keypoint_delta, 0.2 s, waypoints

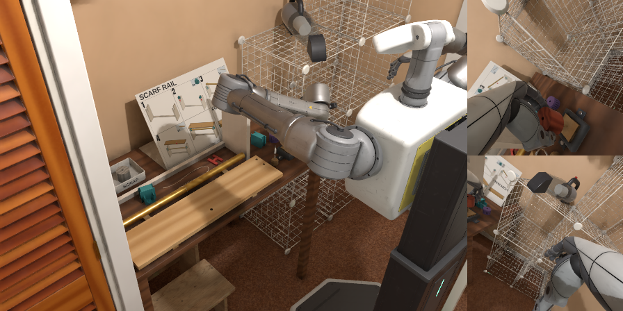R 635 867 1504, 0 100 0, -63 0 77, 104, tips 9 -10 133, 25 112 135, 7 113 135, -11 113 131. L 200 1001 1379, -19 98 -9, 42 0 -91, 40, tips 14 -22 134, 25 -79 135, 7 -78 135, -12 -73 131. Base. Camera 1107, -1 63 78, 100 1 0

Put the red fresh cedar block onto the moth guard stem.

R500500500 L500518500495500514507500486t500484497i499510498m500505499r500501500 B500500500
